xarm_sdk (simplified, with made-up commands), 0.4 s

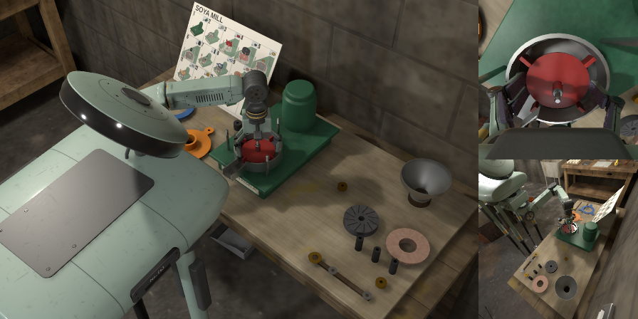R 623 63 109, 0 -1 -100, 62 -78 1, 104. Base. Camera -303 -647 1285, 53 45 -72, 61 -79 -5
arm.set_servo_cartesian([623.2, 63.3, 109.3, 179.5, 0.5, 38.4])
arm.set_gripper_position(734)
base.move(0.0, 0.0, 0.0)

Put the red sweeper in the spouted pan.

arm.set_servo_cartesian([623.2, 63.3, 108.1, 179.5, 0.4, 38.9])
arm.set_gripper_position(843)
base.move(-0.2, 0.2, 0.0)
